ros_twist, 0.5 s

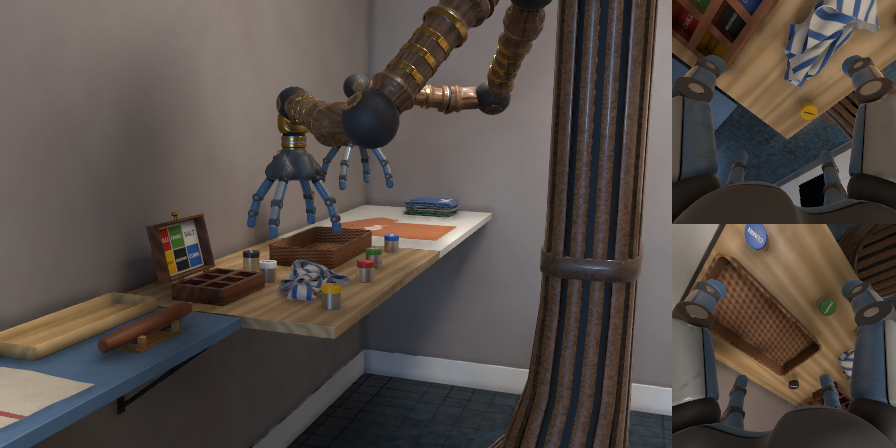R 605 -385 243, 0 0 -100, 0 100 0, 195, tips 0 -110 179, 109 0 179, 0 109 179, -109 0 179. L 554 191 195, 0 0 -100, 0 -100 0, 195, tips 0 110 179, 110 0 179, 0 -110 179, -110 0 179. Base. Camera -207 1913 494, 35 -92 -16, -93 -36 1

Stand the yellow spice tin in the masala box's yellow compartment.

right_twist: {linear: {x: 0.002, y: -0.004, z: -0.003}, angular: {x: 0.00, y: 0.00, z: 0.00}}
right_gripper: {position: 0.195}
right_thumb: {thumb_x: 0.000, thumb_y: 0.000, thumb_z: 0.000}
right_index: {index_x: 0.000, index_y: 0.000, index_z: 0.000}
right_middle: {middle_x: 0.000, middle_y: 0.000, middle_z: 0.000}
right_ring: {ring_x: 0.000, ring_y: 0.000, ring_z: 0.000}
left_twist: {linear: {x: 0.002, y: -0.004, z: 0.000}, angular: {x: 0.00, y: 0.00, z: 0.00}}
left_gripper: {position: 0.195}
left_thumb: {thumb_x: 0.000, thumb_y: 0.000, thumb_z: 0.000}
left_index: {index_x: 0.000, index_y: 0.000, index_z: 0.000}
left_middle: {middle_x: 0.000, middle_y: 0.000, middle_z: 0.000}
left_ring: {ring_x: 0.000, ring_y: 0.000, ring_z: 0.000}
cmd_vel: {linear: {x: 0.000, y: -0.002}, angular: {z: -0.002}}
